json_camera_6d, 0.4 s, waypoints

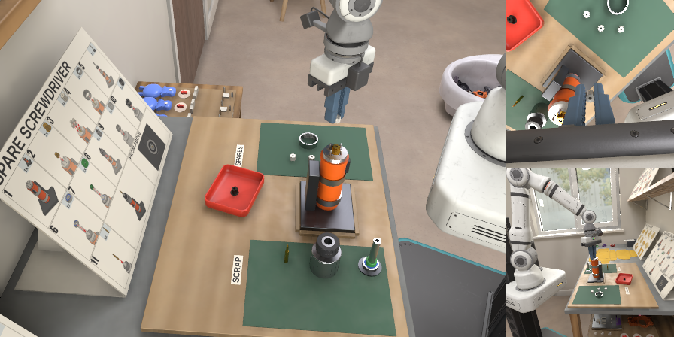R 146 -98 878, -1 71 70, 75 -46 48, 10. Camera 734, 1 -72 -70
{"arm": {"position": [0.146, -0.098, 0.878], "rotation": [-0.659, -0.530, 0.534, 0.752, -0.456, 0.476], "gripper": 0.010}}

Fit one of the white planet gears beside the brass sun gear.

{"arm": {"position": [0.131, -0.071, 0.831], "rotation": [-0.659, -0.526, 0.537, 0.752, -0.455, 0.477], "gripper": 0.000}}
